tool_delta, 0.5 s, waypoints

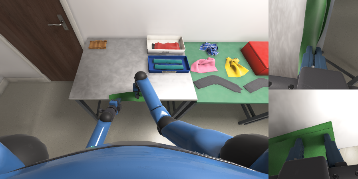R 40 814 427, 0 100 1, 100 0 -3, 44. L -113 814 375, 22 58 78, 2 80 -60, 6. Base. Head 0 60. Camera 830, 0 87 50, 100 0 0

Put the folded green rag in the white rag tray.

R491504503500500505501 L499500501498506504494 B500500500
